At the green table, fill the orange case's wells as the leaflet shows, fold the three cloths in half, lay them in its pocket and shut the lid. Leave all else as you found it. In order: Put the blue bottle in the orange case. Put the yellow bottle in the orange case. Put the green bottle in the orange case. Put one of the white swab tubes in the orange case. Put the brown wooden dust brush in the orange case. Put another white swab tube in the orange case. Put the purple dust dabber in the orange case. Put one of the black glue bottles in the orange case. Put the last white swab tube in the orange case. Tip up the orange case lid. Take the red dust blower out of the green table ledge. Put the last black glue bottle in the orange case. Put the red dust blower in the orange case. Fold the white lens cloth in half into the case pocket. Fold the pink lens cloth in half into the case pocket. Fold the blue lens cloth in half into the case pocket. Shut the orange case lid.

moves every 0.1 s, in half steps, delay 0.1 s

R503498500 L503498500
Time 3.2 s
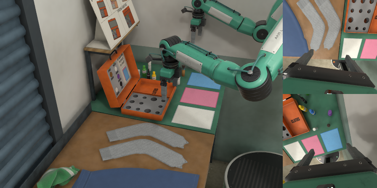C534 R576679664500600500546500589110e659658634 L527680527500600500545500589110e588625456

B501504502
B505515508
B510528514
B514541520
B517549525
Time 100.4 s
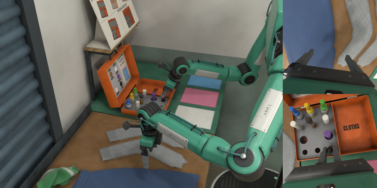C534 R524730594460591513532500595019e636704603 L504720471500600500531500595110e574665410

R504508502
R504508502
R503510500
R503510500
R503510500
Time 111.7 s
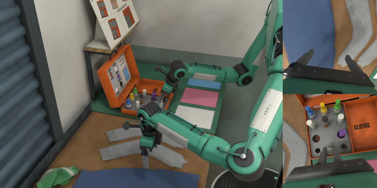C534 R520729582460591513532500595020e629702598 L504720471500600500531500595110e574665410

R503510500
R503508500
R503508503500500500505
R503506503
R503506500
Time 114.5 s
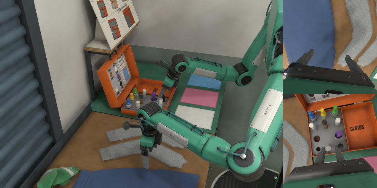C534 R521720583460591513532500595032e629702598 L504720471500600500531500595110e574665410

hold
hold
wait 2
Re495504504 L503496500e497506503
Re493510504 Le496510501
R503496503e490516501 Le494514500
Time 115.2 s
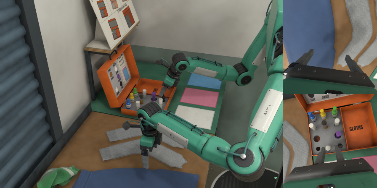C534 R522719584460591513532500595032e628703599 L504720471500600500531500595110e574666410

Re489518499 L501496502e494516500
Re486522499 Le493520498
Re486526499 Le492522499
Re483528499 Le492526499
Re480530498 Le492528499
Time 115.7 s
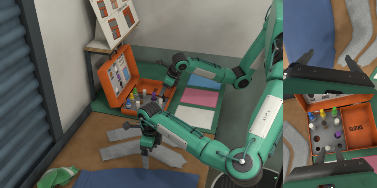C534 R522719584460591513532500595032e626708599 L504720471500600500531500595110e573670409

Re479530500 Le492530499
R502496499e479530500 L503496500e490530501
Re477530498 Le490528501
Re477530498 Le489528499
Re477530498 Le488530502
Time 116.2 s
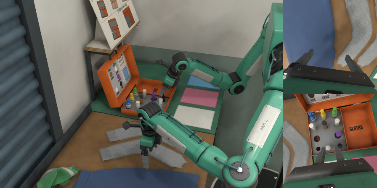C534 R522719584460591513532500595032e621717599 L504720471500600500531500595110e571678408

Re477530498 Le488532502
Re476528499 L501498502e488532502
R501500502e479526500 Le490528503
Re480522498 L503498500e490524503
Re483518499 Le493520504
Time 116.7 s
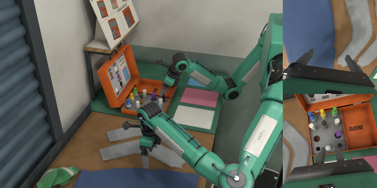C534 R522719584460591513532500595032e615725598 L504720471500600500531500595110e569686408

Re489514499 Le493518504
L501498502
Re494506500 Le495510504
hold
hold
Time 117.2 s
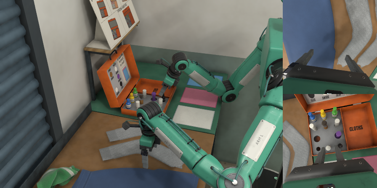C534 R522719584460591513532500595032e613728598 L504720471500600500531500595110e568690408

hold
hold
R501500520498496501500 L499494514498504504497e487490503
R499498540500492503503 L495486528495510509491e477480507
R497494562500488503500 L489476546492514515500e465472514
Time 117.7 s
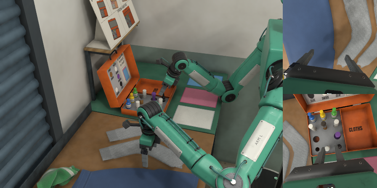C534 R522719586459590512530501595032e613729599 L503720473498600499533502594101e567689408

R498492578500486503500 L486472558491518518494e459480526
R497492583501484504500 L485470563491522521500e460490536
R496490582501484504500 L485470563491522521495e460484533
R497490581501484504500 L485470563491522521500e460486539
R497492581501484504504 L483470561491522521494
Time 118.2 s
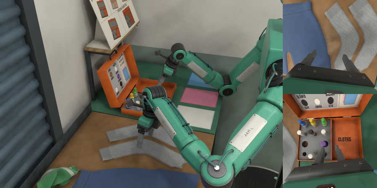C534 R520717607455589507516501599035e615728613 L498712488480598492548517586090e556683415

R497492583501484504500 L483468564491520521500
R497492583501484504500 L483468564491520521494
R496494582500484506500 L484468565491522521500
R492496580500484506500 L486468564491522521494
R483502577501480504500 L485468563491520521500
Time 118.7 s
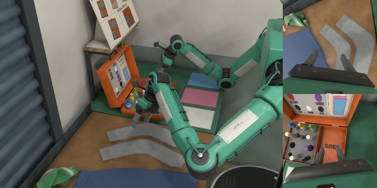C534 R517716630450587500500501600039e618726628 L493704506460591489560535572072e546683427

R474508572500476503503 L483470564491520521494
R469514568498474504500 L483470564490522522500
R466516565498474507500 L483468564491522521494
R466518565500474506500 L486466564491522521500
R466516565500474506503 L486468564491520521494
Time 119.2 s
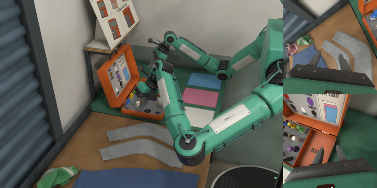C534 R507720651449585485474501597042e616717641 L487695525439579491564555553060e537680443

R466516565500472506500 L486468564491520521500e478480545
R466518562498474504500 L486468564491522521495
R470516557500478503500 L487468566491522521500
R473512549501480504500 L487472568491520521496
R481508537501484504500 L489476574493520519500
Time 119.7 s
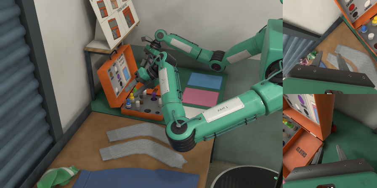C534 R498724666451583473454501589045e610708648 L483688542426567497561570537045e533676453

R489504525500490503500 L493480579491520518496
R496500511 L494482580491518518500
R500498503 L496482582493518519496e491486557
L496482582494520518500e492482556
L494482583493520516496e495486556
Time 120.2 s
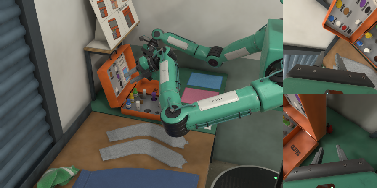C534 R496726671451582470448500585045e606702650 L480683565416553506553582520037e529672468

L494482583491520518500e496486558
L496482582493520519496e498484557
L496482582493518519500
L496482582491518518496
L496480582491520518500
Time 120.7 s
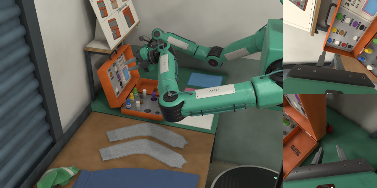C534 R496726671451582470448500585045e606702650 L477678588410539518541591504025e528667484

L496482579494520518496
L493484579493518516500
L489486577493516514497e510482559
L481488568498510510500e513486559
L477494553e515490555
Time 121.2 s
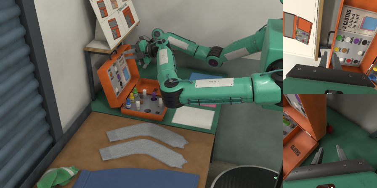C534 R496726671451582470448500585045e606702650 L474674611409528530527596491018e530663500

L480498538
L485496523
L492496509
L500498500500500500497
hold
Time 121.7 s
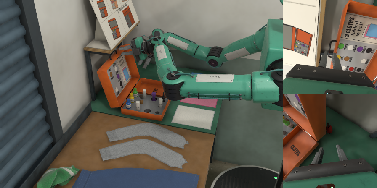C534 R496726671451582470448500585045e606702650 L469674619409527530526596491017e533661510

hold
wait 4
R500496494 L503496495
R499496493
L502496496
hold
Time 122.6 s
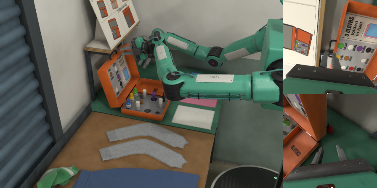C534 R495726670451582470448500585045e606702650 L470674619409527530526596491015e533661509

hold
L500496497
L496496498502500499500
L492498499
L490498501499500498500
L490498501499500498500
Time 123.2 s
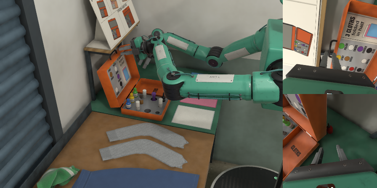C534 R495726670451582470448500585045e606702650 L468674619409528530526596492015e533661510

L492496499
L493498501
L493498501500500497500
L492498499
L490496501
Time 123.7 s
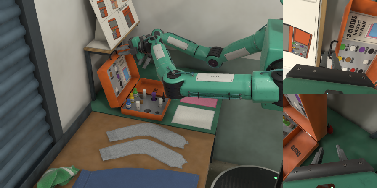C534 R495726670451582470448500585045e606702650 L465674620409530530528596491015e533661512

L491498502
L493498501
L492500499500502500500
L490500501
L492500499
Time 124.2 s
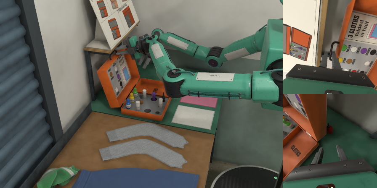C534 R495726670451582470448500585045e606702650 L462675621410530531529595491015e534660513

L493500501
L492500499
L492500499
L493500501
L491502502
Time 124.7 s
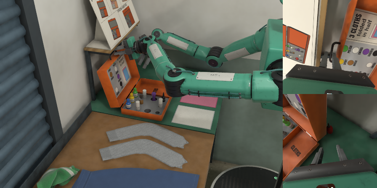C534 R495726670451582470448500585045e606702650 L460675622410530531529595491015e534660514

L493502501
L492500499
L492500499
L487500500
L503496495
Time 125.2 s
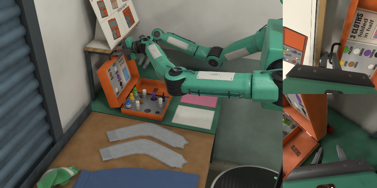C534 R496726670451582470448500585045e606702650 L458676623410530531529595490016e535660516

hold
hold
hold
hold
hold
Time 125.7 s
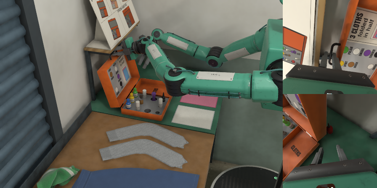C534 R495726670451582470448500585045e606702650 L458677622410531531529595490016e535661516

hold
L502494496500500500497
L502496496
L502496496
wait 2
L500496497
L499498498
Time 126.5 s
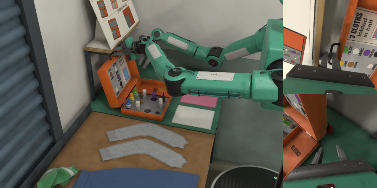C534 R495726670451582470448500585045e606702650 L458677622410531531529595490014e535661516

L496498498
L494498500
L492498499
L490500501501498502500
L492498499
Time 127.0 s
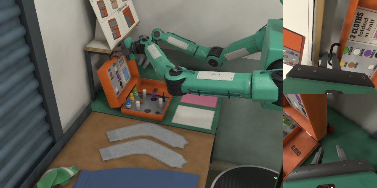C534 R495726670451582470448500585045e606702650 L456677623410531531529595490014e536661517

L494498500
hold
L499496498
hold
hold
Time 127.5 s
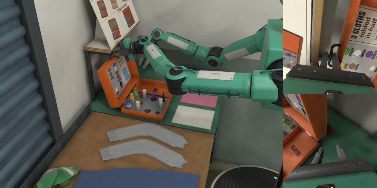C534 R495726670451582470448500585045e606702650 L455678623410531530529595490014e536661519

L497498497501500502503
L494498500
hold
hold
L503500497500500500493
hold
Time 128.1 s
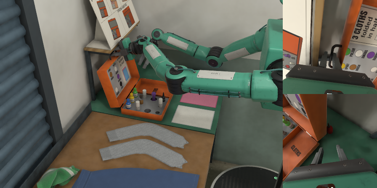C534 R495726670451582470448500585045e606702650 L454678624410530530529595491016e537661519

L502494496500500500496
hold
L500490497501500502497
hold
hold
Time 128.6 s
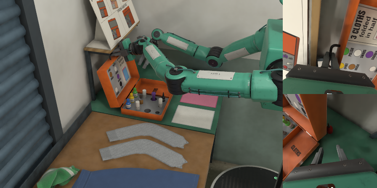C534 R495726670451582470448500585045e606702650 L454679624410531530529595490007e537661519

hold
L505490496
L509488495503500500500
L510488494
L513488494
L513488494502500499500
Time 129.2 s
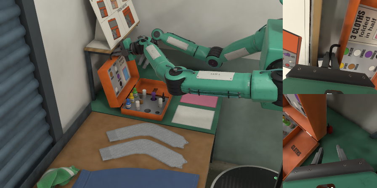C534 R495726670451582470448500585045e606702650 L455678623410531530529595490007e536661518

L513484494
L513484494
L513486494
L513490494
L513490494
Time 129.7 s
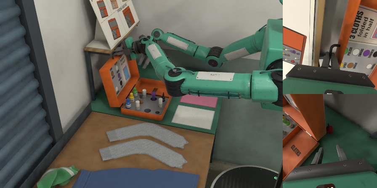C534 R495726670451582470448500585045e606702650 L458677622410532530530595490007e535661516

L513488494502502499500
L513488494
L513490494
L513492494
L513490494502500499500
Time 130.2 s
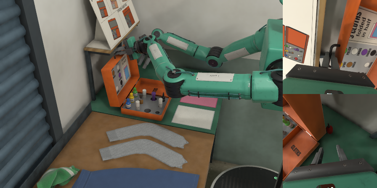C534 R495726670451582470448500585045e606702650 L461676621410532530530595490008e534661514

L513490494
L513490494
L515492493
L515492493
L513492494502500499500
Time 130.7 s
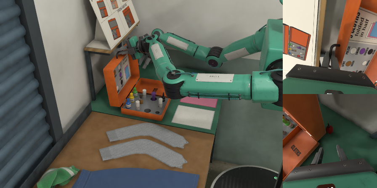C534 R495726670451582470448500585045e606702650 L464675620410533530531594490008e534661512

L513490494
L513490494
L513492494
L512492495
Le500494503
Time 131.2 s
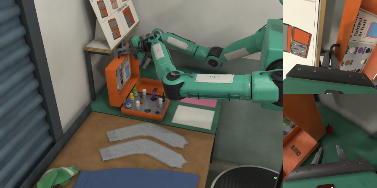C534 R495726670451582470448500585045e606702650 L467675619411533530532594489007e533662511

hold
hold
L515496493502500499500
L529496488500500497500
L544494484499500496500
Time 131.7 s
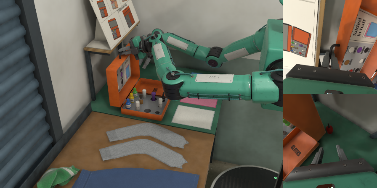C534 R495726670451582470448500585045e606702650 L469675619411534530532594489008e533661510

L556494479
L560498478500502497504
L560500478499502496500
L560504478500500494500
L560506478500500494500e497508484
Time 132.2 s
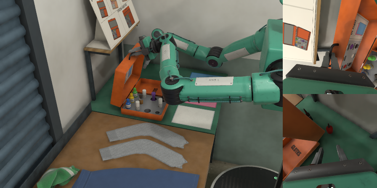C534 R495726670451582470448500585045e606702650 L483675614412537530535593488008e531663505

L562510477499500496500e498508488
L560514478499500496500e500514487
L559516477e501520489
L557520478499500496500e502518493
L556522479500500494500
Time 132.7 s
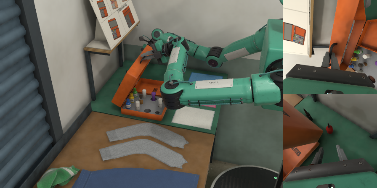C534 R495726670451582470448500585045e606702650 L498679609413540529538592487008e531666502

L554526481500500494500
L553528479499500496500
L553532479499502496500
L551534480499502496500
L547536481498500494500
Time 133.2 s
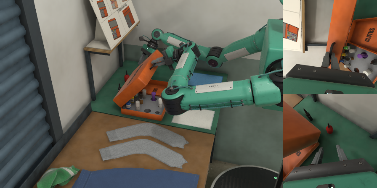C534 R495726670451582470448500585045e606702650 L512687604415544529541590486008e532672500

L538530483
L528522487
L515510493499500498500
hold
L503498497
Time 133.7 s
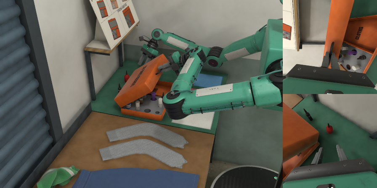C534 R495726670451582470448500585045e606702650 L519693602416546528544589486008e534677499

hold
L505500496
L509508495
L515518493500500503500e502506499
L522528489501500504500
L527534488501500504500
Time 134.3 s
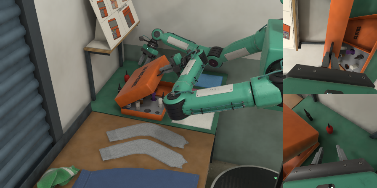C534 R495726670451582470448500585045e606702650 L522696601415545529543589486008e534678499

L527536488501500504500
L527538488501500504500
L527540488501500504500
L524540488501500504500
L522544489500502506500
